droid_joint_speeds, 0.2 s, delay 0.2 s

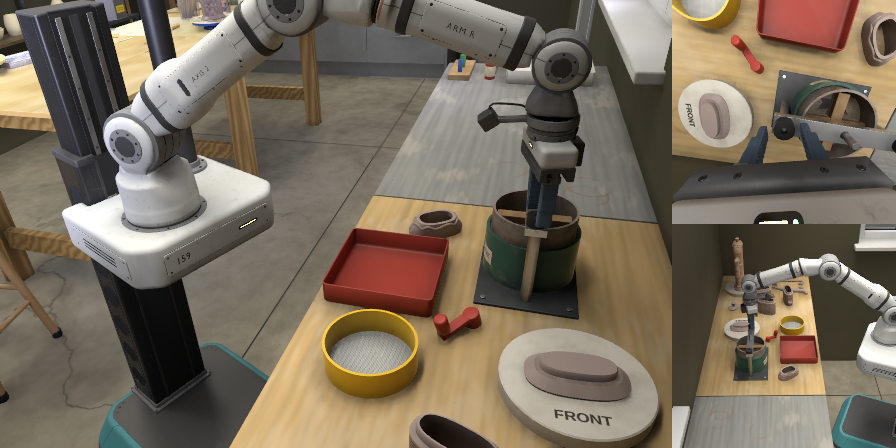R joints -23 49 60 0 71 165, 696 269 177, 0 0 -100, -62 79 0, 46. Torso joints 481. Base. Camera 960 -452 594, -60 62 -51, 75 66 -6

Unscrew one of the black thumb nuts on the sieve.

[0.00, 0.01, 0.00, 0.00, -0.01, 0.00, 0.82, 0.000, 0.000, 0.000, 0.00]
